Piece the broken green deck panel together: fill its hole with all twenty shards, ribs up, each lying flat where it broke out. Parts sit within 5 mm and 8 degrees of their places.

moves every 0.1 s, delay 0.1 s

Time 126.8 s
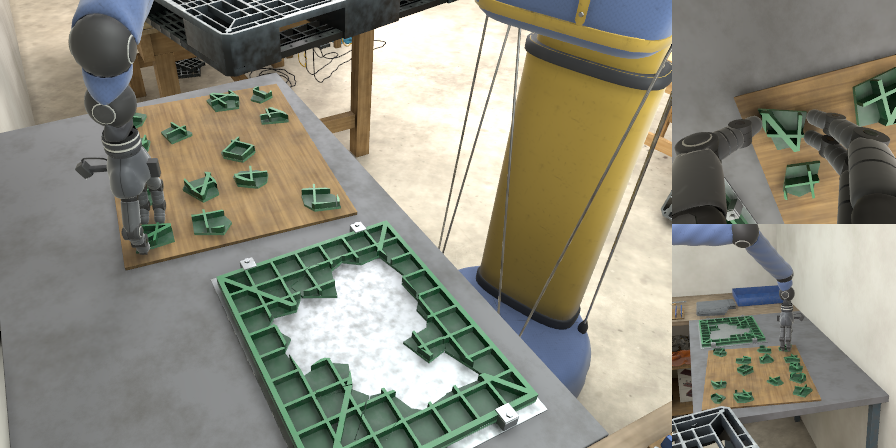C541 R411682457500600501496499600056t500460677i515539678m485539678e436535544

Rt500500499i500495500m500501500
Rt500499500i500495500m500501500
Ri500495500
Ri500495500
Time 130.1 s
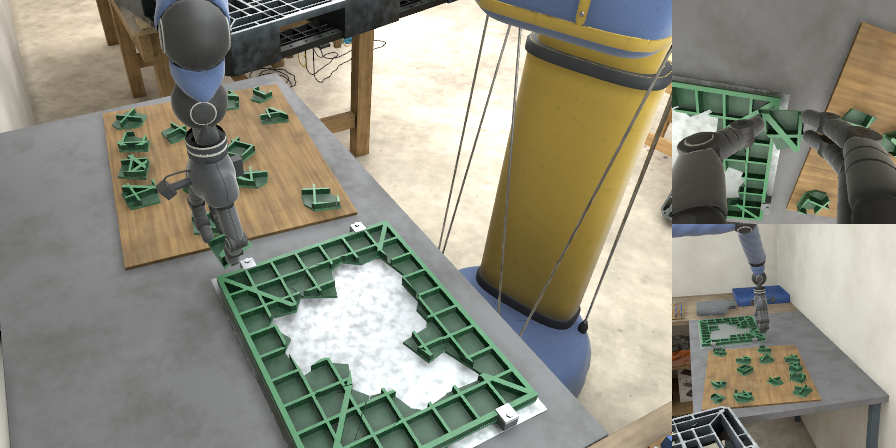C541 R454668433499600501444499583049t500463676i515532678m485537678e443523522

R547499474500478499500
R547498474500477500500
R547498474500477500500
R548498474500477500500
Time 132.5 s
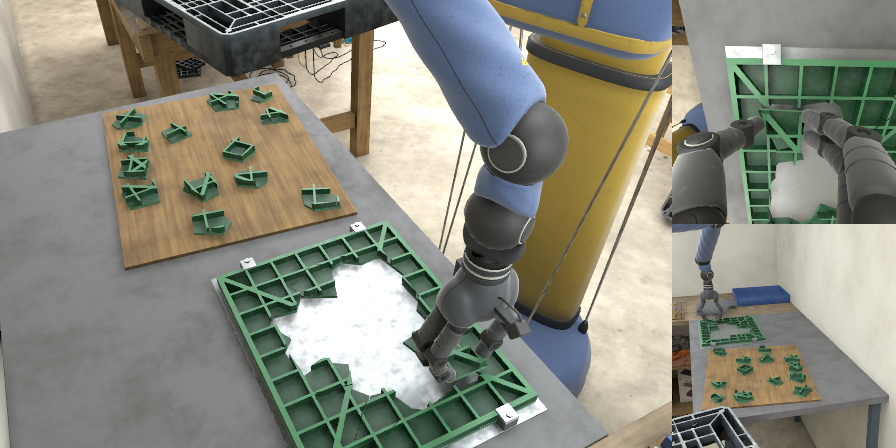C541 R544677380498600501408499460049t500463676i515532678m485537678e499524454

hold
R501499500
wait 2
R501499500500499501500
R501499499500499502500
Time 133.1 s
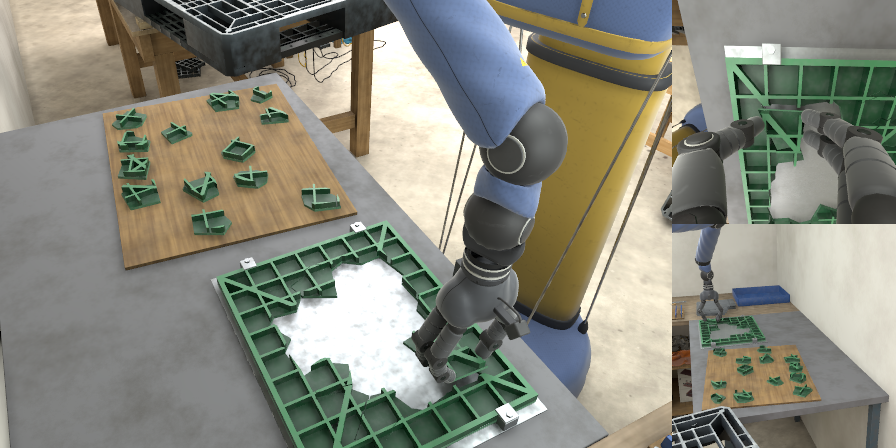C541 R543677380498600501408498460049t500463676i515532678m485537678e499525454

R501499499
R501500499499500501500
R501502500
R501503501500500501500
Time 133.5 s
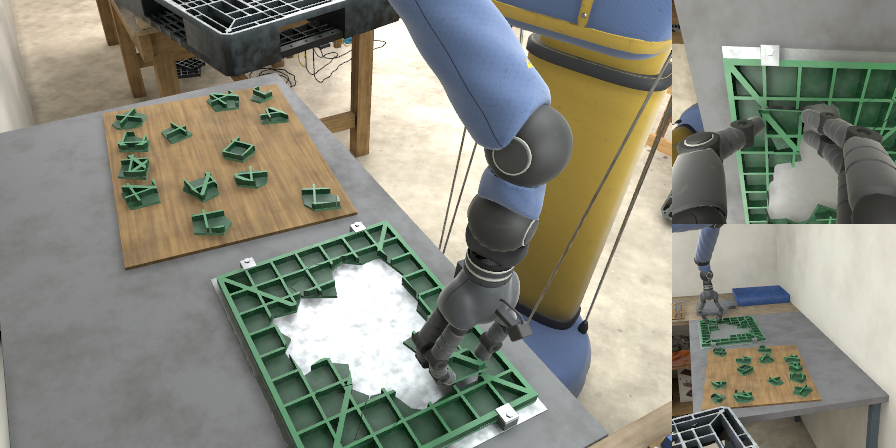C541 R543677380496600500409496460049t500463676i515532678m485537678e500524453

R501504501
R502505500
R502506500
R501506500
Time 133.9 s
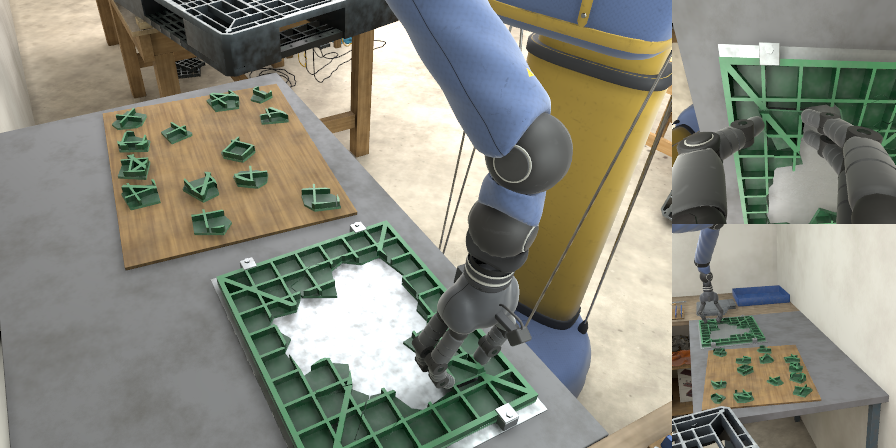C541 R543680380496600500409496460049t500463676i515532678m485537678e501526452

R501505500
R501504501
R501503501
R501502500
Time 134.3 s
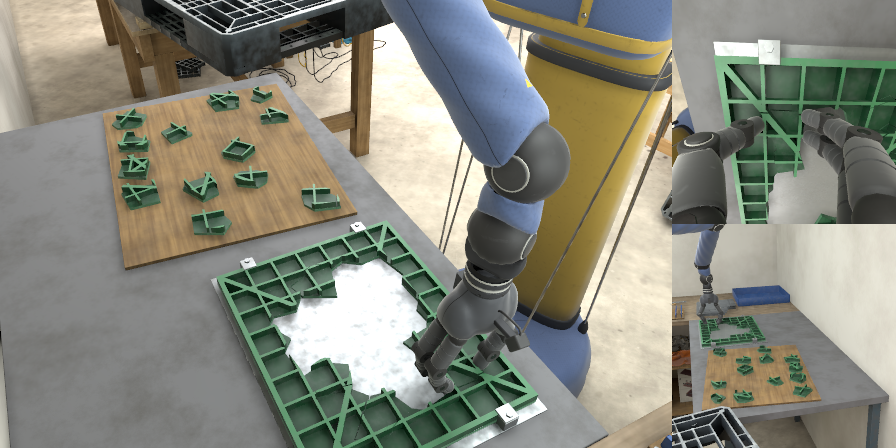C541 R544683380496600500409496460049t500463676i515532678m485537678e502528452

R502501500
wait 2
Rt500507499i500494499m500494499
Rt500502500i500498500m500498500
R502500501t500499500i500501500m500501500
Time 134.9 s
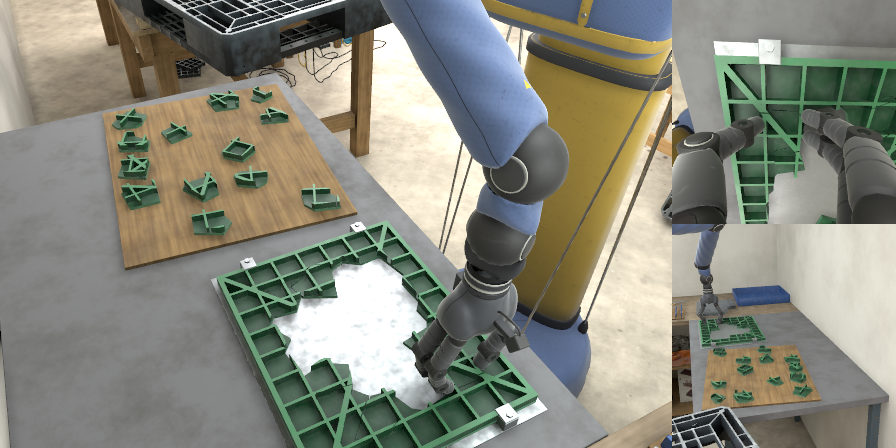C541 R544683380496600500409496460049t500463676i515532678m485538678e502529452

Rt500498500i500502500m500502500
Rt500496500i500503500m500503500
Rt500495500i500504500m500504500
Rt500493501i500508500m500504500
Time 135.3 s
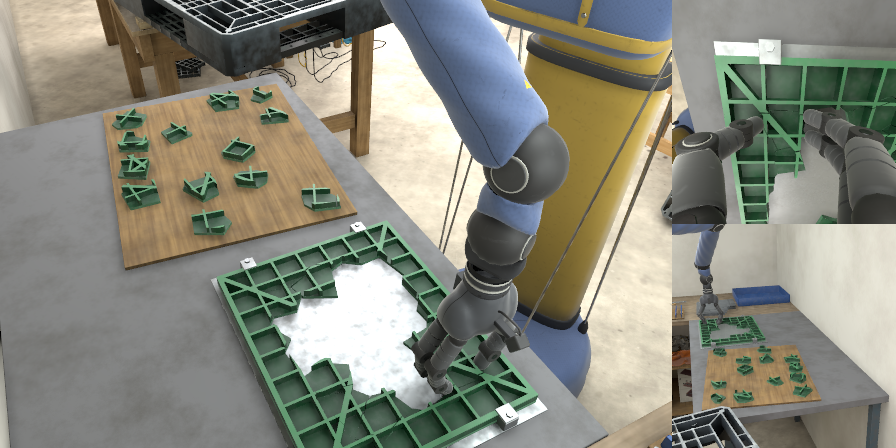C541 R544683380496600500409496460054t500461676i515535678m485540678e501529452

Rt500493501m500501500
Rt500493501
Rt500494501
Rt500494501
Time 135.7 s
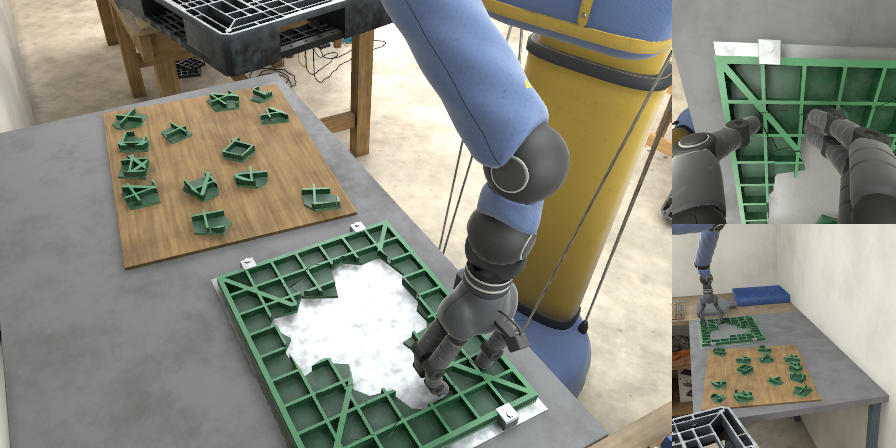C541 R544683380496600500409496460064t500456676i515542678m485543678e501529452

R502500500
R502498500
R502496500
R501492500t500501500
R501488501t500504500
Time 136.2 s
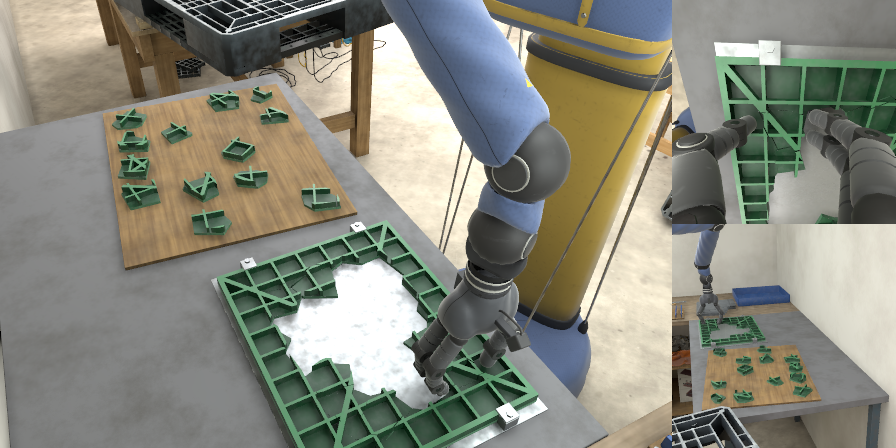C541 R544682380496600500409496460068t500451677i515542678m485542678e502528452

R501487501t500505500
R501488501
R501491501
R501494500
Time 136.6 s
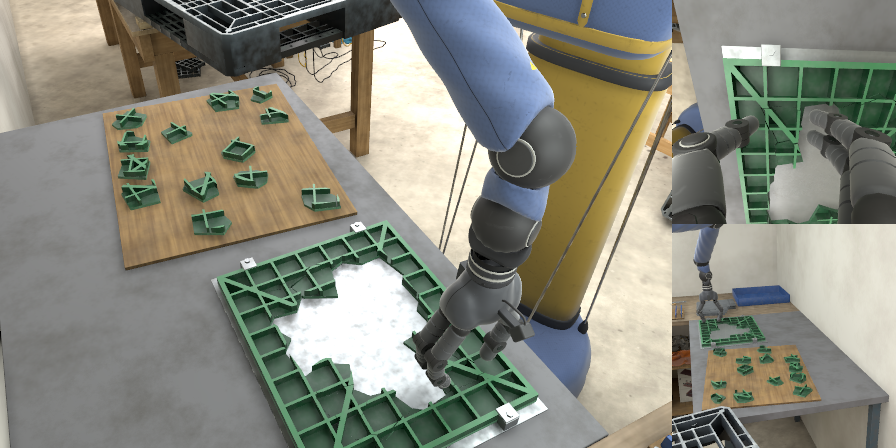C541 R544677380495600500409496460064t500455677i515542678m485542678e501524453

R501496500
R501497500
hold
hold
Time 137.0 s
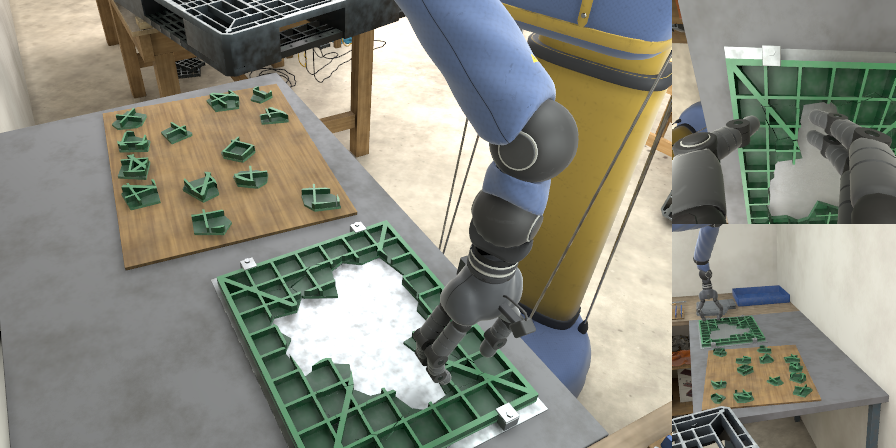C541 R544676380495600500409496460064t500456677i515542678m485542678e501523453

R500492503t500505500i500495500m500495500
R497486508500502500500t500513500i500488500m500487500
R492484518500503500500i500488500
R487487528500504499500t500513499i500487499m500487499
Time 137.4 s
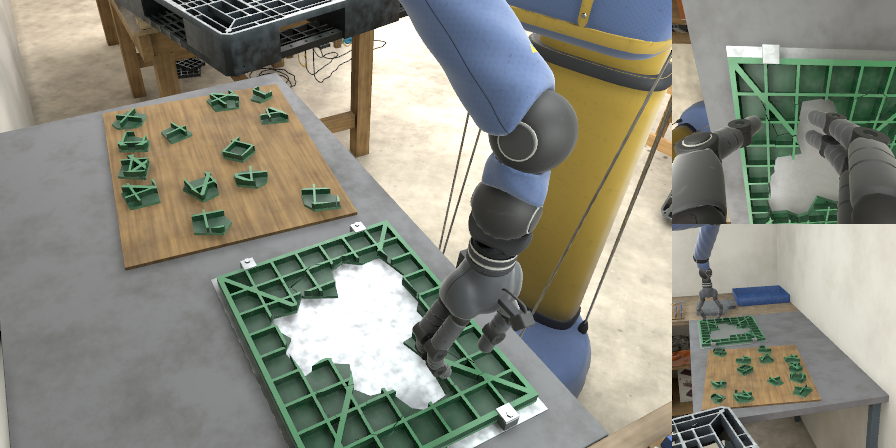C541 R543673381495600500408496461055t500461677i515538679m485538679e499521454

R481491538500506499500i500492500
R476495545501507499500t500505499i500497499m500497499
R475498547501508500500t500503500i500497500m500497500e467494528
R476499548501509500500t500505500i500495500m500496500e467495530
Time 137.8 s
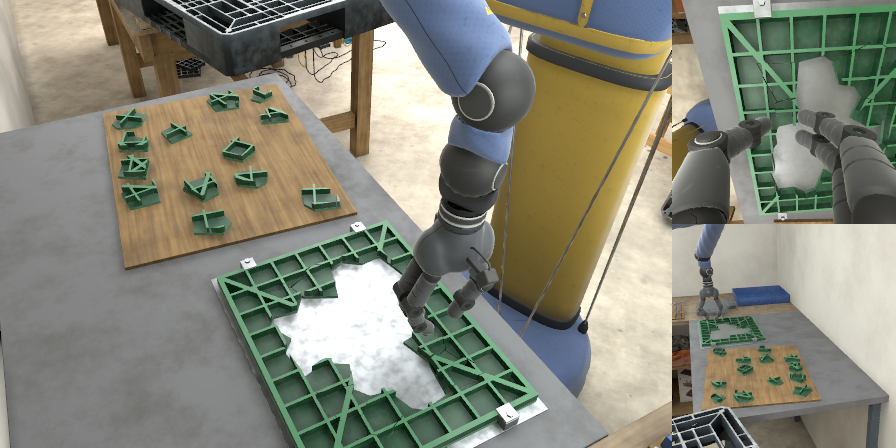C541 R535669397496600500405497469031t500473676i515526678m485526678e485516465

R477499548501510499500t500504500i500496500e465498534
R476499547500510499500t500501500i500499500m500499500
R476499548500511500500t500503499i500498499m500497499
R475499549501511500500t500501500i500498500m500498500
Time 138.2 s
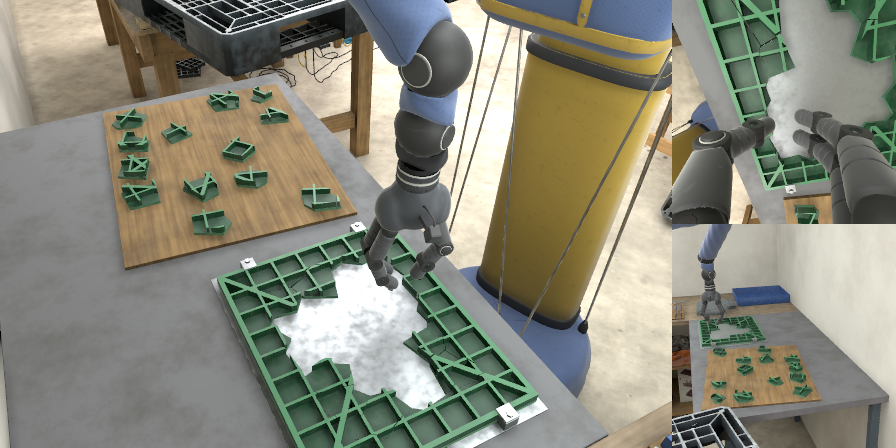C541 R524669419497600500401497483023t500477676i515523678m485523678e470514480

R476500548501511499500t500502500m500499500
R476500547501511499500t500504499i500496500m500497500e471500542
R476499549501511499500t500499500i500500501m500500501e473498544
R476499548500511500500i500501500e473499548
